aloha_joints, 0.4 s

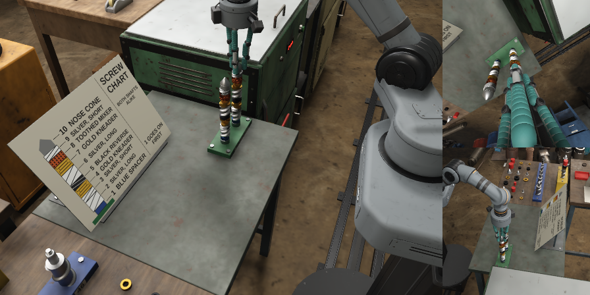R joints 72 -52 41 75 -22 76 -43, 522 -298 246, -1 0 -100, 3 -100 0, 26. Torso joints 821. Base. Camera 265 612 841, 23 -67 -70, -95 -32 -1
[1.252, -0.906, 0.718, 1.303, -0.375, 1.330, -0.754, 0.20, 0.821, 0.000, 0.000, 0.000]

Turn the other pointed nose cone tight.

[1.248, -0.898, 0.722, 1.294, -0.375, 1.342, 0.136, 0.16, 0.820, 0.000, 0.000, 0.000]
